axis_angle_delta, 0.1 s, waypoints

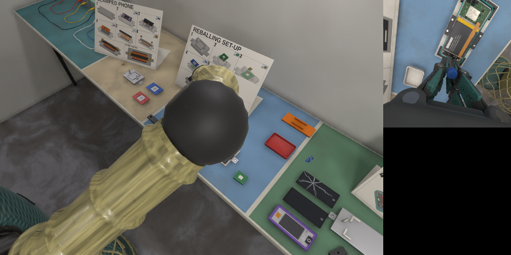R 758 -328 97, 0 0 -100, -99 14 0, 8. Base. Camera 218 -550 856, 52 26 -81, 44 -90 -1

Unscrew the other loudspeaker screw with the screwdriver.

position: -0.7 0.1 0.0; rotation: 0.00 0.01 1.00 17.8; gripper: 0.6
base: 0.0 0.0 0.0
